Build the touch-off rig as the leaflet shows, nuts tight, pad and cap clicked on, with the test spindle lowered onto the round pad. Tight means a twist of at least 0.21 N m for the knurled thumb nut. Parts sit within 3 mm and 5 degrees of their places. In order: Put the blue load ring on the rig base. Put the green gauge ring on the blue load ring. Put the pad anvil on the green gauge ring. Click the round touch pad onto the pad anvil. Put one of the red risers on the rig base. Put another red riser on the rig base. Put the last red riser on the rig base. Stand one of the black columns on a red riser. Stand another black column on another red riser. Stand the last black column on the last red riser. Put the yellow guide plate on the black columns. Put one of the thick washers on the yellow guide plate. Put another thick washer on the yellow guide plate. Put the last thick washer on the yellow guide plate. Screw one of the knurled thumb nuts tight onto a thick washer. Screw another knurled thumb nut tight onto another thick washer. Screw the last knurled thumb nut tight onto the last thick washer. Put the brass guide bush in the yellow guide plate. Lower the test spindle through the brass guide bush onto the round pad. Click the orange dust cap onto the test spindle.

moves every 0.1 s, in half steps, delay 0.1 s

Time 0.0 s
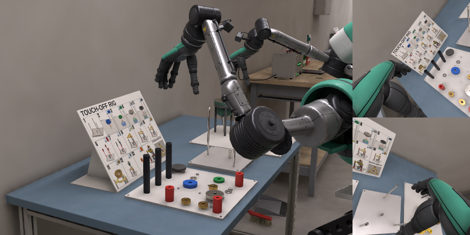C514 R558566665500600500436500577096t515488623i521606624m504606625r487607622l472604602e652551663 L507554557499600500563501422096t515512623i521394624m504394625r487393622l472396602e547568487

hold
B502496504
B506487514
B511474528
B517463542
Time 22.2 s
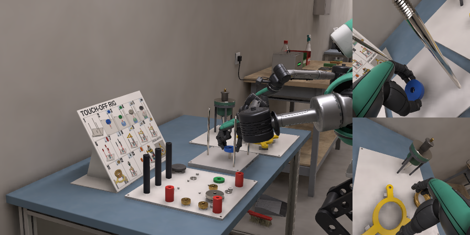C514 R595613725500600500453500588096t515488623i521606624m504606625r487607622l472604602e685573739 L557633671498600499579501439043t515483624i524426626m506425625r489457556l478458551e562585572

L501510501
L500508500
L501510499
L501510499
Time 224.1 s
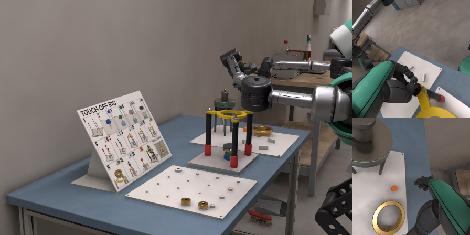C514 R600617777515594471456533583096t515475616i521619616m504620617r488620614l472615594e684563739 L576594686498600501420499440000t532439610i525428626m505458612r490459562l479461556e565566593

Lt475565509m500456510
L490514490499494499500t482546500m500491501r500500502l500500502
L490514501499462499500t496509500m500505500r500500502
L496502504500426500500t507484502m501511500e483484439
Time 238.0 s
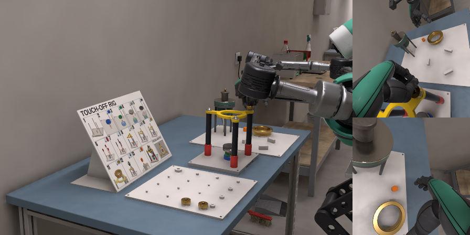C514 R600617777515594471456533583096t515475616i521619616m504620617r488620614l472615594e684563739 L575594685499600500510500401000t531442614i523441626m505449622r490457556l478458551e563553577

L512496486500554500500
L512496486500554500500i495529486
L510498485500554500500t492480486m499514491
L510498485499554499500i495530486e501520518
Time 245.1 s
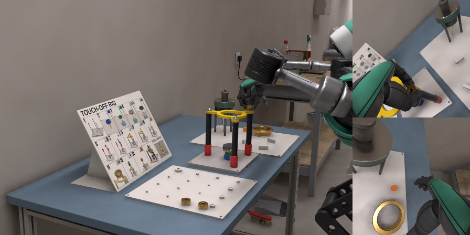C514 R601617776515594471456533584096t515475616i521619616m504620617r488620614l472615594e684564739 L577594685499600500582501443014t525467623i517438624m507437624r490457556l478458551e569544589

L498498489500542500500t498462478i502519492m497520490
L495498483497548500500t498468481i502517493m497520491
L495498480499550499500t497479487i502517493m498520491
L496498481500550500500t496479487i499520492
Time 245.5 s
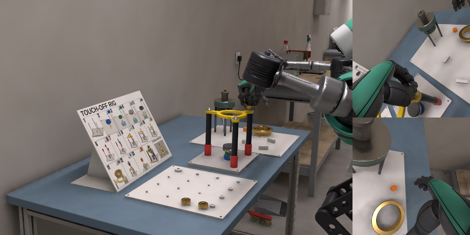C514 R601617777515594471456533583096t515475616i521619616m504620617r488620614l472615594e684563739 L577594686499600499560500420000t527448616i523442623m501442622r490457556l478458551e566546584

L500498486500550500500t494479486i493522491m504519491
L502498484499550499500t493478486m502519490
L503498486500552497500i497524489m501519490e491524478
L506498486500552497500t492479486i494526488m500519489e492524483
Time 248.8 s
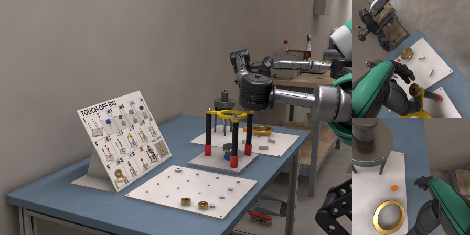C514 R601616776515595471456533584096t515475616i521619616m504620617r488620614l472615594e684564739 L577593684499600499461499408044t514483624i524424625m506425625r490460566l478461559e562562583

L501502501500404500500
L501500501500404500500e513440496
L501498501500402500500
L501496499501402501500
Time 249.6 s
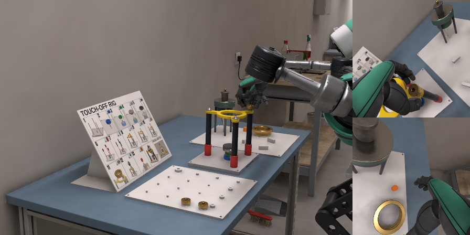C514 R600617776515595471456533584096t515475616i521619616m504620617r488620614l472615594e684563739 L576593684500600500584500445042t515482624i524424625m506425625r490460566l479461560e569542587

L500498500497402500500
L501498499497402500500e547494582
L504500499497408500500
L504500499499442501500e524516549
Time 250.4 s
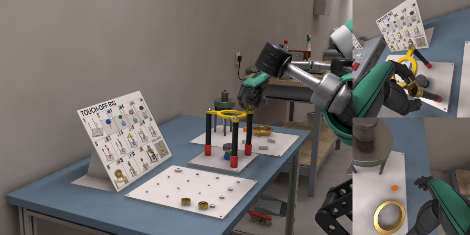C514 R600617776515595471456533584096t515475616i521619616m504620617r488620614l472615594e684564739 L576593684500600499596500529042t515482624i524424625m506425625r490460566l479461560e580541609

L501502501t500495500i500505500m500505500
L500506500m500505500
Lt500495500i500505500m500505500
Lt500496500i500505500m500505500
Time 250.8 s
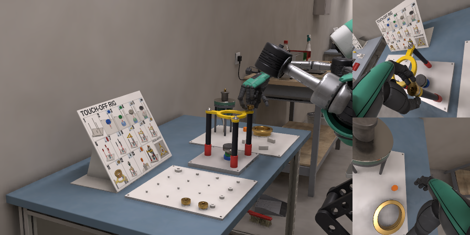C514 R601617776515594471456533584096t515475616i521619616m504620617r488620614l472615594e684564739 L576594684500600499596500529033t515478625i524429625m506430625r490460566l479461560e580541609

Lt500496500i500505500m500505500
Lt500495500i500505500m500505500
Lt500495500i500505500m500505500
Lt500498500i500501500m500501500
Lt501481494i498508497m500509496r500500498l500500499
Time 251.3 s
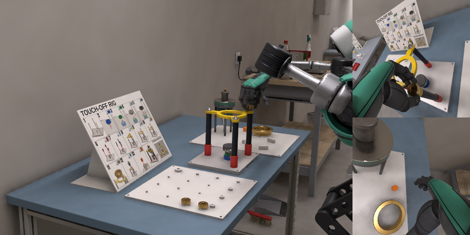C514 R600617776515595471456533584096t515475616i521619616m504620617r488620614l472615594e684564739 L576594684500600499596500529024t515474625i524435626m506435626r490460566l479461560e580541609

Lt504463484i497517493m499517491r500500497l500500497
Lt506453474i496523490m499523487
Lm499523488r500500497l501500497
Li497524490m500524488r500500497
Li498525490r500500497l501499498
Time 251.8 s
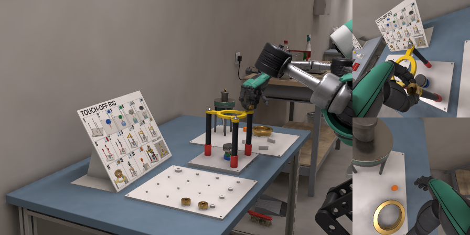C514 R601617776515594471456533584096t515475616i521619616m504620617r488620614l472615594e684564739 L576594684500600499596500529021t515471624i522435625m505436625r490460563l479461556e580541609

Lr500500497l500500498
hold
L500498500500510500500r500500497l500500498
L500498500500528500500
L499498499500532500500
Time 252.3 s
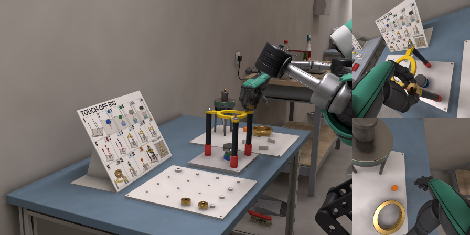C514 R601617776515594471456533584096t515475616i521619616m504620617r488620614l472615594e684564739 L576594684500600499596500527020t515471624i523436625m504436625r491460559l479460554e580541609

L499498499500520500500r499499499l500499498
Lt502459479i498523491m501520490
Lt501455475i497525489m501522488r500499499
Lr500499499l500499499
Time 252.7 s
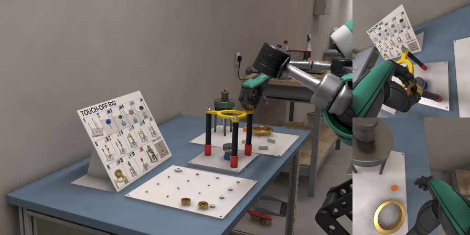C514 R601617776515595471456533584096t515475616i521619616m504620617r488620614l472615594e684564739 L576594684500600499599500512019t519471624i524436625m504437625r490460557l479459551e578541605

L500498500501506499500i496524490r500498499
L500498497500520500500t502455476i498525490
L499498499500522500500
L499498499500514500500t501456476i492519492m502523488r500499499
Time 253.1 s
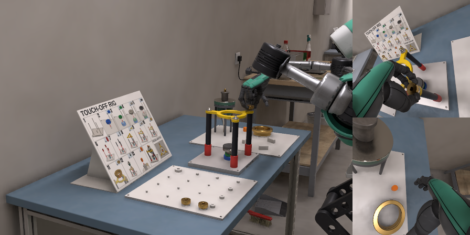C514 R600617776515594471456533584096t515475616i521619616m504620617r488620614l472615594e684564739 L577594684500600499600500506017t518470624i528440624m503437625r490458556l478458551e577541604

hold
Lt499456476i494521490
hold
L500498494500506500500
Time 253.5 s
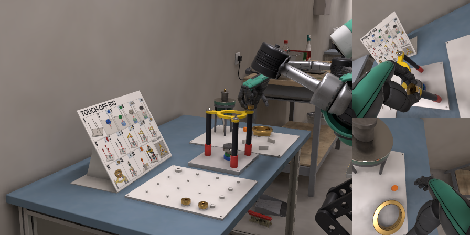C514 R600617776515594471456533584096t515475616i521619616m504620617r488620614l472615594e684564739 L576594684500600499600500499019t518471624i524439625m508435626r490457556l478458550e576541603

L500498494500520500500
L500498494500522500500
L500498494500514500500
hold
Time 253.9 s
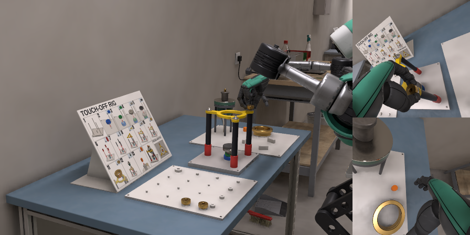C514 R600617776515594471456533584096t515475616i521619616m504620617r488620614l472615594e684564739 L576594685499600500599500489019t518471624i523439624m509435626r490457555l478458550e575541601

L500498492i498519492
Le502492496
hold
hold
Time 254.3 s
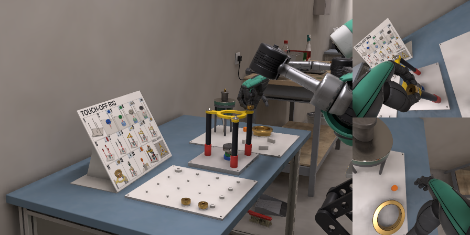C514 R600617776515594471456533584096t515475616i521619616m504620617r488620614l472615594e684563739 L576594685500600500599500487018t518471624i524440624m509435626r490457555l478458550e575541600

Lt499456476m496526486
L499498493499506499500
L499498493499520499500
L499498490500522500500i497516493
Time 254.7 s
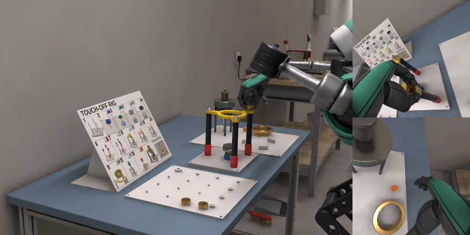C514 R601617776515594471456533584096t515475616i521619616m504620617r488620614l472615594e684563739 L577594685500600500599500486018t517470624i524440624m506435626r490457555l478458550e575540600

L499498490500514500500
hold
hold
L496498490500512500500t497457476m499527485
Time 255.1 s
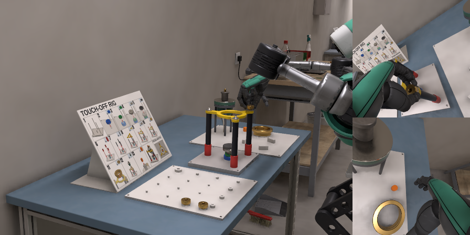C514 R601617776515594471456533584096t515475616i521619616m504620617r488620614l472615594e684563739 L577594685500600500597500475017t518469624i524441624m505435626r490457555l478458550e573541597

L496498490499524501500
L496498490499520501500
hold
L497498491
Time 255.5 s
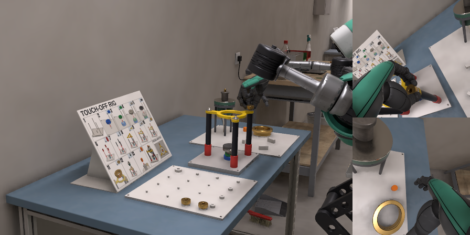C514 R601617776515594471456533584096t515475616i521619616m504620617r488620614l472615594e684563739 L577594685499600500594501465016t520469624i524441624m508435625r490457555l478458550e572541595

hold
L499498496500500500500t494457476i497515494
hold
Lt494460477i498511495
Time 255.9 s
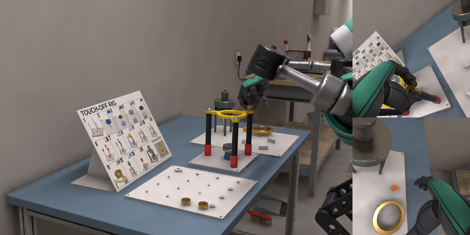C514 R601617777515594471456533584096t515475616i521619616m504620617r488620614l472615594e684563739 L577594686499600500593501464013t519467623i523444623m509435625r490457555l478458550e572541595

Lt496461478i499507497m496528485
Lt504460477i498511494m496524488
L491498484
Lt504463478i499510496m500529486
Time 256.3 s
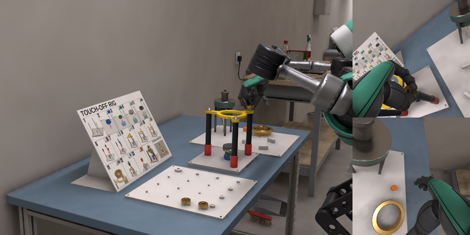C514 R601617777515594471456533584096t515475616i521619616m504620617r488620614l472615594e684563739 L578594687499600501593501463003t518461621i521452620m505434626r490457555l478458550e572541596

Lt500474483i499514494m505525488
L503498480499496499500t499481487i496515494r499500500l500500501
L508498479499492499500t495496496i493507497m500509495r500500503l501501503
L509498478499488499500t492521505i498494501m500494500r500501504l501502507
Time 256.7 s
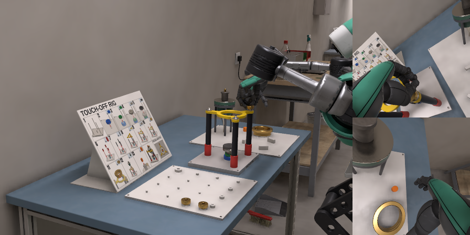C514 R600617777515594471456533583096t515475616i521619616m504620617r488620614l472615594e684563739 L575594686499600501593501464000t523447616i527442624m506443624r490457556l478458551e572542595

Lt492534507i501485502m501486501r500501506l501502507
Lt490537508i501485502m501485501r500501504l500501505
Lt486542509i500490501l500501503
L516496485497500500500t484545510m500497501r500500502l500500502
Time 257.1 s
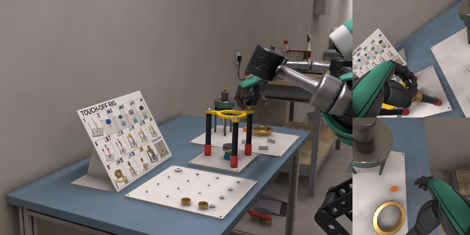C514 R600617777515594471456533583096t515475616i521619616m504620617r488620614l472615594e684563739 L574595685499600501595501469005t527450614i525428626m506430625r490458562l479461558e572542595

Lt482548509i499501499r500500502
Lt480550507r500500502
Lt477551506m500501500
Lt475553504r500501501
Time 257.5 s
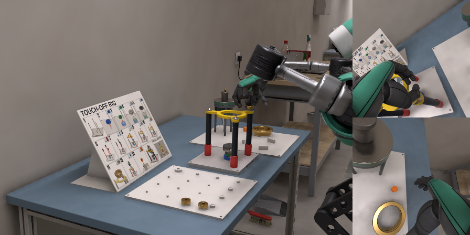C514 R600618777515594471456533583096t515475616i521619616m504620617r488620614l472615594e684563739 L573594686499600500596501470014t527455616i524426626m506427626r490459564l478461560e572541595

Lt482534507i500504500m500505500r500501502
Lt487524507i500506500m500506500
Lt489522507i500506500m500506500
Lt489521507i500506500m500506500
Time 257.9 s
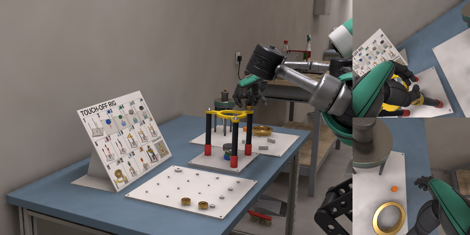C514 R600618777515594471456533583096t515475616i521619616m504620617r488620614l472615594e684563739 L573593686499600501596501471011t526456618i524429626m506430626r490460566l478461560e572541596

Lt488518508i500506500m500506500
Lt487518508i500506500m500506500
Lt487516508i500506500m500506500
Lt488516508i500506500m500506500
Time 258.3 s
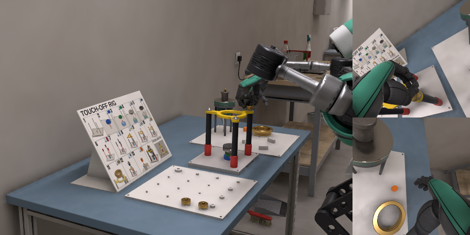C514 R600617776515594471456533583096t515475616i521619616m504620617r488620614l472615594e684563739 L575594685499600500595501470000t527449616i524437626m506438626r490460566l478461560e572541595

Lt488515508i500507499m500501499
Lt487514507i500509499
Lt487513507i499509499
Lt487512506i499510498
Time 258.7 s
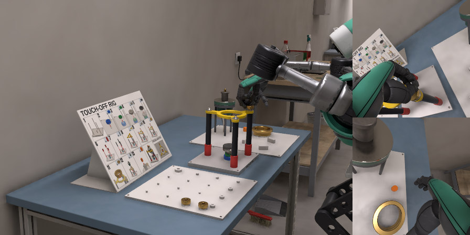C514 R600617776515594471456533584096t515475616i521619616m504620617r488620614l472615594e684563739 L575594685499600500595501470000t528447618i525439627m507440626r490460566l478461560e572541595

Lt487511506
Lt487512505i498510497
Lt489502501i496516495m499507497r500500498l501500498
Lt491491495i494522492m499513494r500500497
Lt492485491i493526490m499516492l501500497
Lr500500497
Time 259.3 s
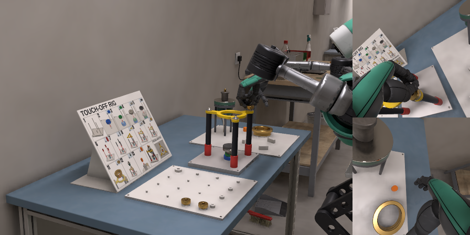C514 R600617776515594471456533584096t515475616i521619616m504620617r488620614l472615594e684563739 L575594685499600500595501469000t528446619i526439628m506441625r490460565l479461559e572541595

Lt492485491r500500497l500500497
Li495526489r500500497
Lm499515492r500500497l500500498
Lr500500497l500499498
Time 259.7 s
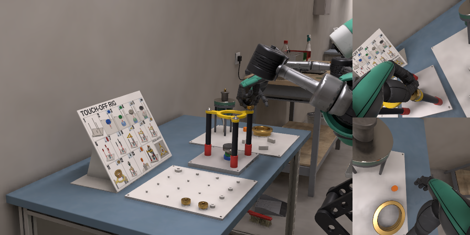C514 R600617776515594471456533584096t515475616i521619616m504620617r488620614l472615594e684563739 L575594685499600500595501469000t528446618i524440628m507442625r490460561l479461555e572541595

Li493525490l500499498
Lt491484491r500499498l500499498
Ll500499498
Lr500499498
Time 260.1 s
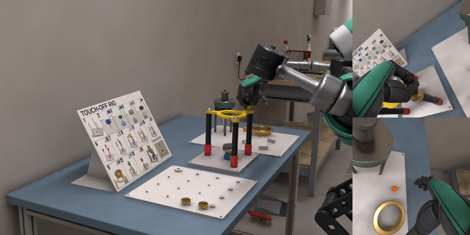C514 R600617776515594471456533584096t515475616i521619616m504620617r488620614l472615594e684563739 L575594685499600500595501469000t529446618i524441628m508442625r490460558l479460553e572541595

Lr499499499l500499499
L513502490499506499500
L513502490499524499500r500498499
L512502489499534499500
